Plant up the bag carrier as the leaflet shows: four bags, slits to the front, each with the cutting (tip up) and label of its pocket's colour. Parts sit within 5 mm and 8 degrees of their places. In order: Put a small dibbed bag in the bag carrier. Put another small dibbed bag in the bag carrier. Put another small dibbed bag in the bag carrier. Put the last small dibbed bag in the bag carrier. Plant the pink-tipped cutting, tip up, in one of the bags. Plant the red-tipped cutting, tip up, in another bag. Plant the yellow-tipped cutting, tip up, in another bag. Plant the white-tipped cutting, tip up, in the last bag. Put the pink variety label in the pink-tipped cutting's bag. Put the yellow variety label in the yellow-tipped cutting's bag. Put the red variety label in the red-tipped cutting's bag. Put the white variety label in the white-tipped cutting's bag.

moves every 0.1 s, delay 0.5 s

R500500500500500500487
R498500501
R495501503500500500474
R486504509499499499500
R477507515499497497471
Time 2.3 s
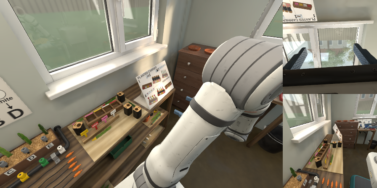C540 R548600357428507569431505427110e540521296

R466510520497494493500
R459512523496490489476
R457514523495485485500
R459515522494482482482
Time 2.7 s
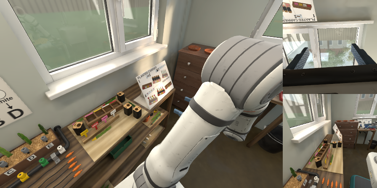C540 R547600358428507569432505427095e539521296

R462515521495481479500
R463515520496481478483
R464515519498481477500
R465514519499480477487
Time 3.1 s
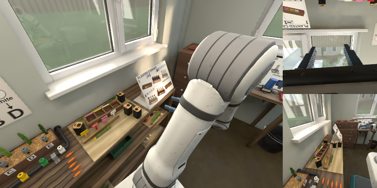C540 R535604365423516562438508422064e534519299

R465514520501480478500
R467514521503480478500
R467514521505481478500
R467514521506481478500
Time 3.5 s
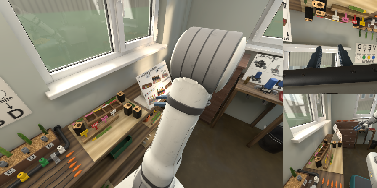C540 R517611375418545536468516407033e525518303

R467514522507480479500
R468513523509480480500
R468513524511480481500
R468513524512480481500
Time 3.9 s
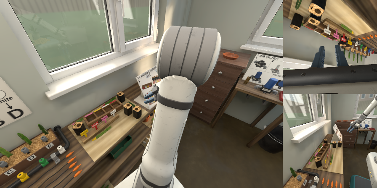C540 R503617384429569514502522403024e518518307

R467514525513481482500
R465514526514481483500
R462515528513483486500
R459516530512486490500
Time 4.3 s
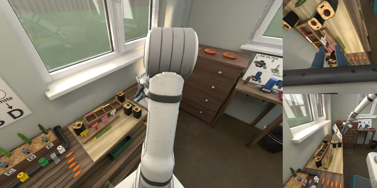C540 R490623393450587505536526411024e512519313

R456518531508491494500
R455518530504496497500
R454520530
R455521529
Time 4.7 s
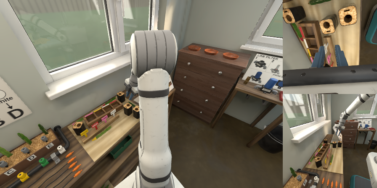C540 R478628402470595509563527427024e504522319

R456523529
R457525529
R458528528
R460530526
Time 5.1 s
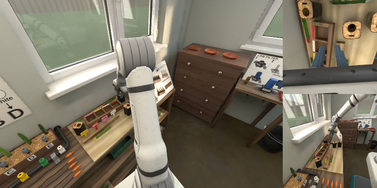C540 R461635415478596516576527441024e494528330

R467530522
R476529517
R486523511
R493515506
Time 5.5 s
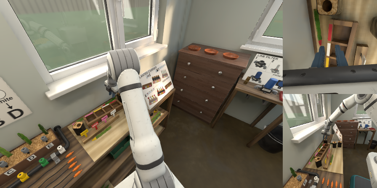C540 R441646429479596516576527441024e483539343

R498507502
hold
hold
hold
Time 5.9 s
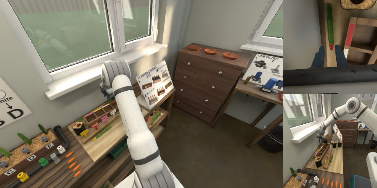C540 R428658437479596516576527440024e474553353

R500500500
hold
R501503501
R502508502
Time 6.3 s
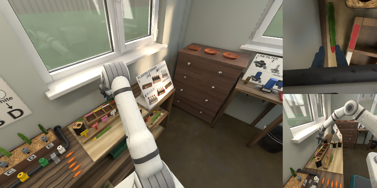C540 R427661438478596516575527440024e473556356

R501518503
R499527504500501499500
R498530505
R496526505
R497518503
R497511502
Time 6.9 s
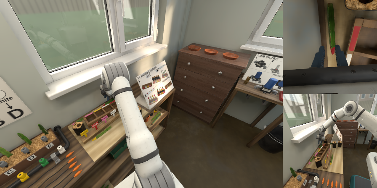C540 R427663439478596516575527440024e473557356

hold
R499502500
hold
hold
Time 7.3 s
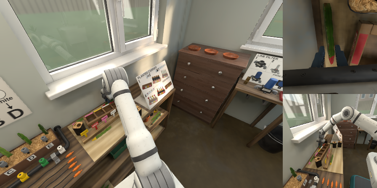C540 R426674440479596516575526440024e471564360

hold
R500499500500500500476
hold
hold
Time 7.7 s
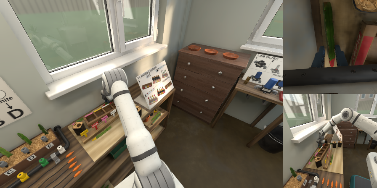C540 R426676441479596517575527440024e470567361

hold
hold
hold
hold
hold
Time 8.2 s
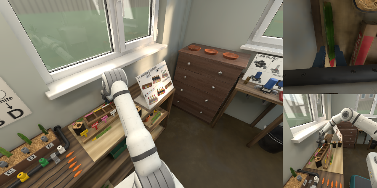C540 R426676441479596517575526440016e470567361

hold
R499501497
R496498493
R489492485
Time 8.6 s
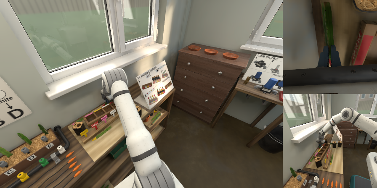C540 R426675441479596517575527440005e470566361

R483483477
R481473467500501500500
R484466461499503500500
R493463458498505499500
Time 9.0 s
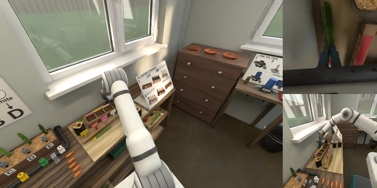C540 R426675441479596517575527440005e470566361

R504464457498507498500
R514465457497509497500
R521468456497511497500
R527473457497511497500
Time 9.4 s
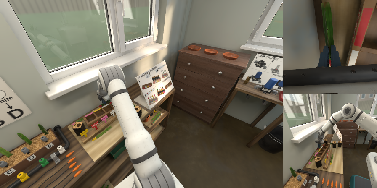C540 R420670432479596517575527439005e468559355

R532479456497511497500
R537487457496511497500
R540495457496512497500
R541505459496512497500
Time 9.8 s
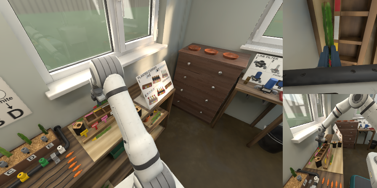C540 R420655415483597517569524432005e470543341

R540514461496511497500
R537526465496511498500
R533535469496510498500
R526540476497508498500
